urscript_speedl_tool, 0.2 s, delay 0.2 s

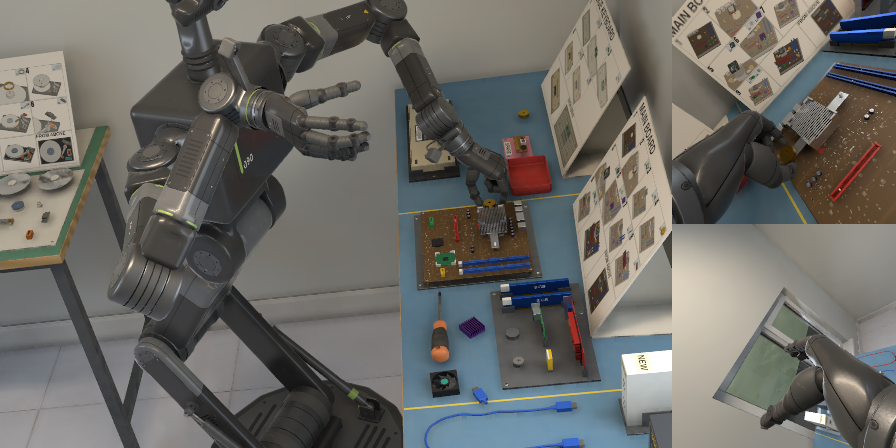R -97 783 1346, 100 -1 6, 6 5 -100, 96, tips 15 -12 123, 21 106 124, 4 106 125, -13 107 122, -28 104 102. L 115 1390 1907, -1 100 -1, -94 0 35, 17, tips 15 -24 124, 16 -70 125, 7 -44 74, -10 -40 66, -21 -40 59. Base. Camera 1435, -10 59 80, 99 16 0

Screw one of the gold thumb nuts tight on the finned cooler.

speedl(in_tool([0.000, 0.002, 0.000, 0.00, 0.00, 0.00]), a=5) # right
rq_move(0) # right
set_thumb([0.000, 0.000, 0.000]) # right
set_index([0.000, 0.000, 0.000]) # right
set_middle([0.000, 0.000, 0.000]) # right
set_ring([0.000, 0.000, 0.000]) # right
set_little([0.000, 0.000, 0.000]) # right
speedl(in_tool([-0.003, 0.000, -0.002, 0.02, -0.03, -1.99]), a=5) # left
rq_move(209) # left
set_thumb([0.000, 0.000, 0.000]) # left
set_index([0.000, 0.000, 0.000]) # left
set_middle([0.000, 0.000, 0.000]) # left
set_ring([0.000, 0.000, 0.000]) # left
set_little([0.000, 0.000, 0.000]) # left
set_base([0.000, 0.000, 0.00])
